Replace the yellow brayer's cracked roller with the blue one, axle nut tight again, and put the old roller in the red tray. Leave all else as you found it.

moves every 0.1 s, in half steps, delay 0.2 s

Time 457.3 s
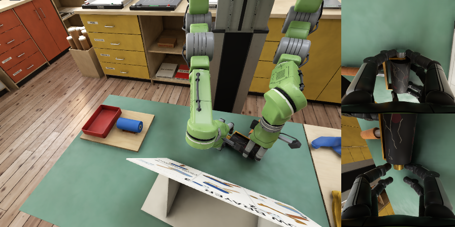C547 R542641350548571552455571445027t519478646i518521647m482520646r482479647e518569389 L567641330500600500431500428016t519522646i518490647m482460646r482536646e604584398

hold
hold
Rt500502500i500497500m500497500r500503500
Rt500504500i500495500m500495500r500505500
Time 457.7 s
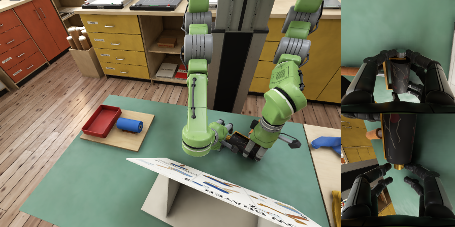C547 R542641350549569553456572446027t519478646i518521647m482521646r482479647e518570389 L567641330500600500431500428016t519522646i518490647m482460646r482536646e604584398

R500498502498500500500i500495500
Rt500504500i500495500m500495500r500505500
Rt500504501i500500499m500496500r500504500
R500498502497500503500i500500499
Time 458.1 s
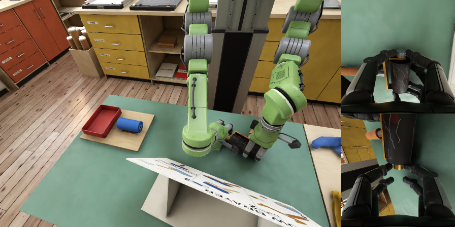C547 R542641350549570552456571445021t519482646i518518647m482517646r482483647e518570390 L567641330500600500431500428016t519522646i518490647m482460646r482536646e604584398

R503496503482500518500t500501499i500494498m500496498r500504498
R506496507465500535500t500506497i500486496m500490496r500510496
R507494511458500540500t500512494i500479492m500484492r500517492 Lt499489497i501517492m501520496r501481496
R509494512451500546500t500513494i500480492m500485493r500515493
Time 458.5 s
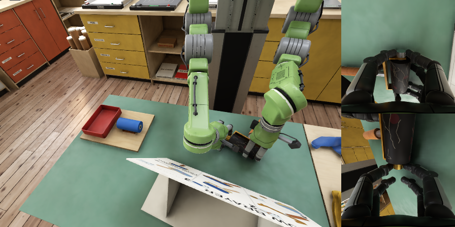C547 R542641350542579545450562439018t519483647i518517646m482513646r482487646e522573400 L567641330500600500431500428016t519522646i518490647m482460646r482536646e604583398

R511496512442500554500t500514495i500479492m500489495r500512495
R511496512436498561500
R511500512429498567500
R509504514424500572500i500479491
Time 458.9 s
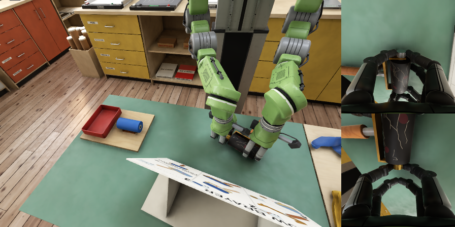C547 R542641351508599509436512424015t519484646i518516646m482506643r482495643e529584425 L567641331500600500431500428016t518522646i518490647m482460646r482536646e604584398

R509506512422500573500t499512495i500480491r500509495
R508506510430498565500t499511495i500481492m500491496r500508496
R506504507457496538500i500482492
Rt500512495
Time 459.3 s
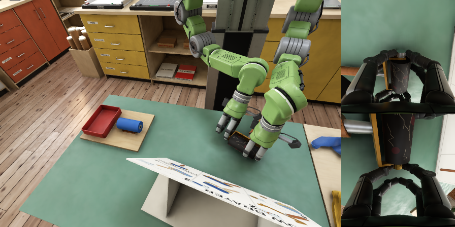C547 R543641352458580457449440438015t519484646i518515646m482506643r482495643e528594445 L567641331500600500431500428016t518522646i518490647m482460646r482536646e604584398

Rt500513495i500482492r500509496
Rt500514494i500481491m500489495r500510495
hold
hold
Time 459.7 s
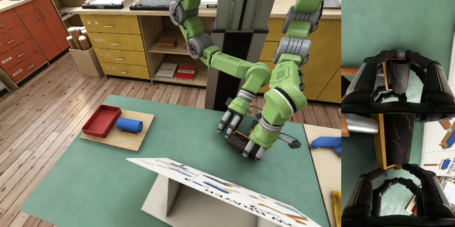C547 R543641352451570447456428446015t519484646i518515646m482506643r482495643e528595446 L567641331500600500431500428016t518522646i518490647m482460646r482536646e604584398

Rt500511496i500484494m500492496r500508496
R498498502505502495500t500504499i500494498m500497499r500503499
R496496499532502470500t500499500i500501500m500501500r500499500
R492496494563500443500t500499500i500501500m500501500r500499500
R490496490576500430500t500498500i500501500m500502500r500498500
R491494488578500427500t500497500i500501500m500502500r500498500e501456385
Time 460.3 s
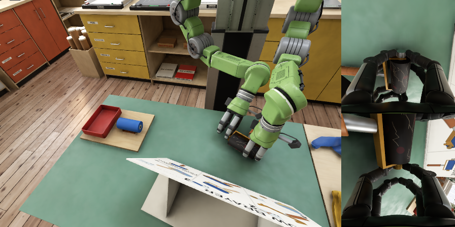C547 R543641352462584461446446436018t519483647i518517647m482507644r482493644e529592441 L567640331500600500431500428016t518523646i518490647m482460646r482536646e604584398

R491494488575500430500t500495500i500503500m500506501r500494501e487452368
R491498488569500433500t500497500m500509502r500490502
R492500492561500441500t500499500m500510502r500490502
R493500495553500451500m500508502r500492502e466450383
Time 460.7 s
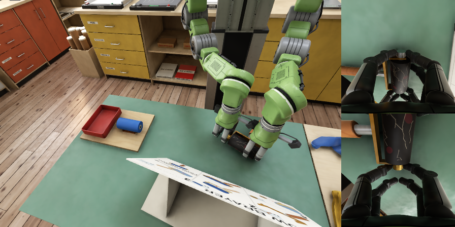C547 R542641350512598514436518425025t519479647i518519647m482511644r482490644e526581415 L567640330500600500431500428016t518523646i518490647m482460646r482536646e604583398

R493500497548500457500r500495501
R495500497539500465500m500503501r500497501
R498498498520502479500
Re494514491 Le499496496
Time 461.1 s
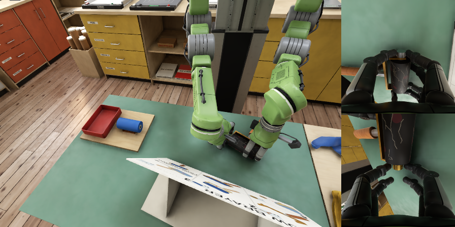C547 R542641350545575549452566442026t519478647i518521647m482520646r482481646e519570391 L567640330500600500431500428016t518522646i518490647m482460646r482536646e604583398

Rr500499500
hold
Rm500501500
hold
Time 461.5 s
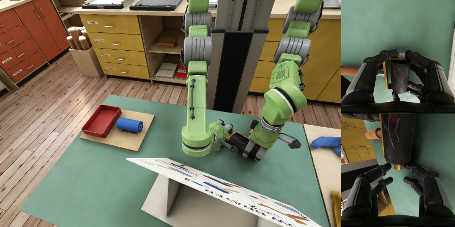C547 R542641350549570552456572446026t519478647i518521647m482520646r482479647e518572390 L567640331500600500431500428016t518523646i518490647m482460646r482536646e604583399

hold
Rt500504500i500496500m500497500r500503500
Rt500505500i500494500m500495500r500505500
Rt500505500
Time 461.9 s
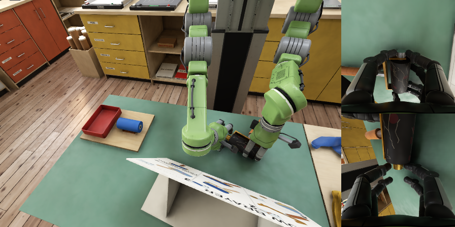C547 R542641350549570552456572446025t519479647i518520647m482521646r482479647e518572390 L567641330500600500431500428016t518523646i518490647m482460646r482536646e604583398

Rt500505500i500495500m500495500r500505500
Rt500502499i500496498m500498499r500503499
R501498504497500505500t500507497i500488495m500491496r500509496
R503496505480500519500t500512494i500481491m500485493r500515493e518530551
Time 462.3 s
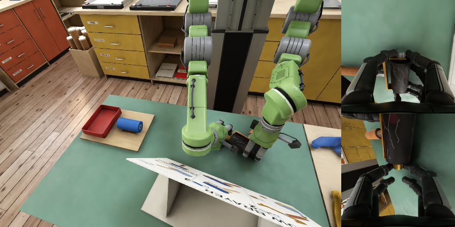C547 R542641350549570552456572446018t519483647i518517648m482515646r482485646e518572390 L567641330500600500431500428016t518523646i518490647m482460646r482536646e604583398

R506494507463498535500t500514494i500479491m500484493r500516493
R508492510454498543500t500515494
R509494512445500549500t500514495m500492497e535544611
R511496512437500559500
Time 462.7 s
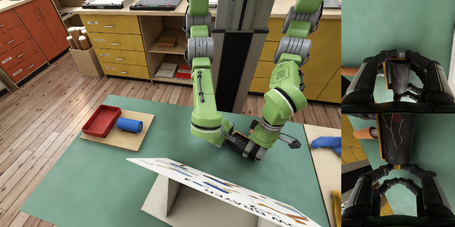C547 R542641350531589534443546432015t519485646i518516646m482506642r482494642e524580407 L567640330500600500431500428016t518523646i518490647m482460646r482536646e604583398

R511498512431500567500
R511500512425500570500
R509504512422498573500 Lt500488496i500516493
R507508513422498573500e488538591 Le500506498
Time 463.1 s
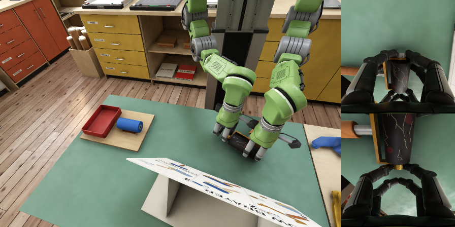C547 R543641351485598485436478426015t519485646i518516646m482506642r482494642e530592433 L567640331500600500431500428016t518523646i518490647m482460646r482536646e604583398

R506506509439498557500
R505502505467498528500
R502500502490498508500
hold
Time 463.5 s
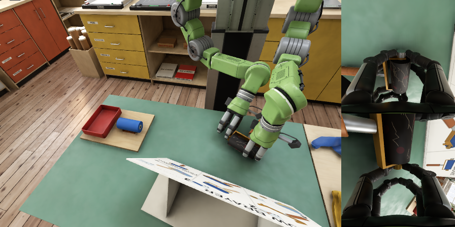C547 R543640352451570448455429446015t519484647i518515646m482506642r482494642e528598446 L567641331500600500431500428016t518522646i518490647m482460646r482536646e604584398

hold
R500500502t500507497i500490496m500496498r500504498
R498500502505502493500t500499500i500499500m500499500r500501500
R496498499532502468500i500501500m500501500r500499500
